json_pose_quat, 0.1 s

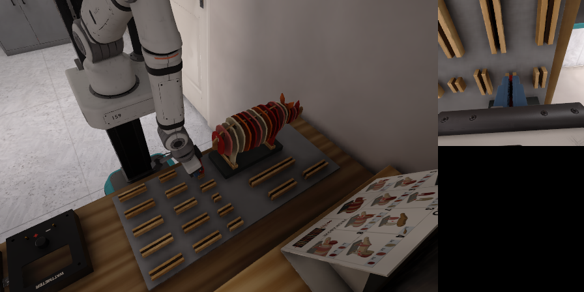R 405 112 808, 0 26 -97, -100 1 1, 5. Base. Camera 853 -107 1495, -55 38 -74, 55 84 3
{"arm": {"position": [0.405, 0.112, 0.808], "rotation": [0.090, -0.696, 0.707, 0.094], "gripper": 0.005}, "base": [0.000, 0.000, 0.000]}

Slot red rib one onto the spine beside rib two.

{"arm": {"position": [0.404, 0.113, 0.823], "rotation": [0.089, -0.699, 0.703, 0.095], "gripper": 0.000}}
